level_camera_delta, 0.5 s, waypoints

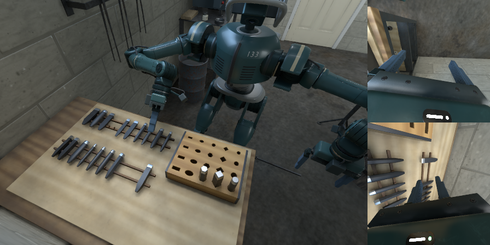R -108 505 431, -25 70 -66, 7 -67 -74, 33. L 447 550 279, 0 100 0, 85 0 -53, 110. Base. Camera 664, 1 74 67, 100 -1 0

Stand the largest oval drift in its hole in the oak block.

R374525597473578427500 L500500500500500500500 B500500500
